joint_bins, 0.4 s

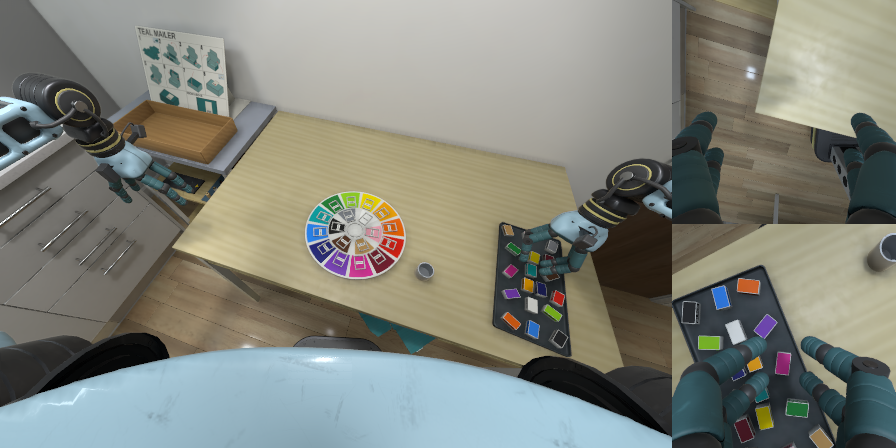R joints 115 85 -132 91 -72 88 135, 349 -455 116, -28 25 -93, 68 74 0, 29, tips 19 -22 131, 19 22 131, -19 22 131, -19 -22 131. L joints 108 81 -110 98 -87 88 -73, 439 443 195, 0 0 -100, 0 -100 0, 112, tips 19 66 131, 19 -66 131, -19 -66 131, -19 66 131. Torso joints 677. Base. Camera 121 3 609, 52 3 -85, 5 -100 0

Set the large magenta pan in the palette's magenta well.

58 114 169 102 145 106 124 65 128 128 128 128 128 128 128 128 128 128 128 128 124 129 130 128 127 126 128 255 128 128 128 128 128 128 128 128 128 128 128 128 131 128 128 128
